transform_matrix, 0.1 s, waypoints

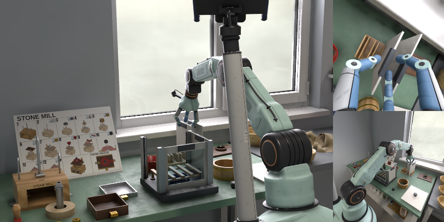R 718 -120 180, 42 -6 -91, -12 -99 1, 38, tips 0 -27 147, 23 14 146, -23 14 146. Base. Camera -1037 1006 665, 85 -49 -20, -51 -86 -2
matrix: 0.900 -0.121 0.419 0.718 -0.107 -0.993 -0.057 -0.120 0.423 0.007 -0.906 0.180; gripper: 0.038; thumb: 0.000 -0.027 0.147; index: 0.023 0.014 0.146; middle: -0.023 0.014 0.146
base: 0.000 0.000 0.000

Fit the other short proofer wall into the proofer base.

matrix: 0.893 -0.116 0.434 0.720 -0.102 -0.993 -0.056 -0.121 0.437 0.006 -0.899 0.177; gripper: 0.037; thumb: 0.000 -0.028 0.147; index: 0.023 0.013 0.147
base: 0.000 -0.001 0.000
